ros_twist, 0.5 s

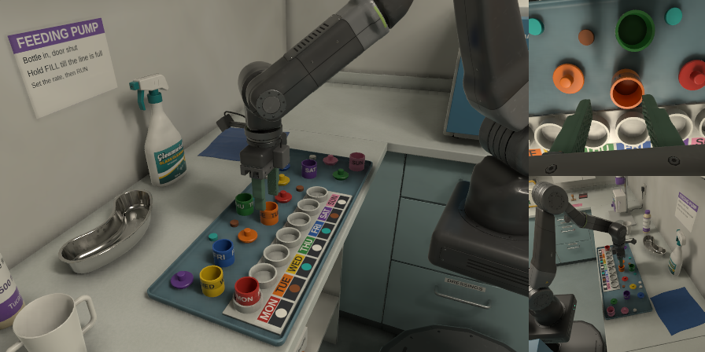R 458 291 952, 0 0 -100, 15 -99 0, 49. Camera 72 831 1371, 51 -71 -49, -83 -56 -5

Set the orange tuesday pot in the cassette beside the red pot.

twist: {linear: {x: 0.010, y: -0.019, z: -0.016}, angular: {x: 0.00, y: 0.00, z: 0.00}}
gripper: {position: 0.049}
